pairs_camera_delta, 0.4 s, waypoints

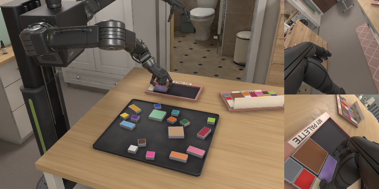R 89 -38 1291, 5 86 50, 91 16 -37, 38, tips 12 6 98, 13 74 99, 5 38 53, -9 35 47, -18 35 43. L 190 -389 1449, 5 86 51, -100 3 5, 81, tips 13 10 103, 18 -89 104, 3 -90 105, -11 -90 102, -24 -88 86. Base. Camera 1496, -5 -86 -50

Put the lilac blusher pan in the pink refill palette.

R: position x=-1 y=-5 z=-4 rotation rx=-0.4 ry=-0.5 rz=-0.2 grip=+1 thumb thumb_x=+0 thumb_y=-2 thumb_z=+1 index index_x=+0 index_y=+0 index_z=+0 middle middle_x=+0 middle_y=+0 middle_z=+0 ring ring_x=+0 ring_y=+1 ring_z=+0 little little_x=+1 little_y=-1 little_z=+1 | L: position x=+0 y=+0 z=+0 | base forward=+0 left=+0 turn_left=+0.0
